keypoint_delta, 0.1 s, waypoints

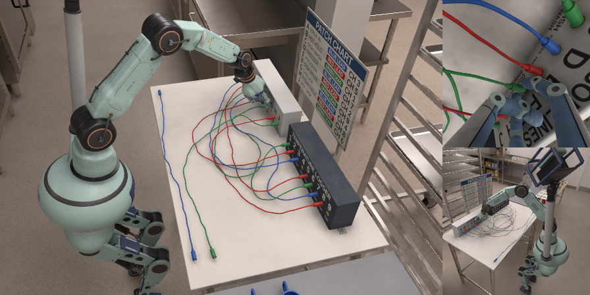R 172 979 1306, 41 91 10, 88 -43 22, 28, tips 0 28 102, 16 9 147, -16 9 147. Base. Camera 1037, 0 68 73, 100 0 0

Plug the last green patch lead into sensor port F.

R488504495494502501502498503t500501500i501501500m499500500 B500500500
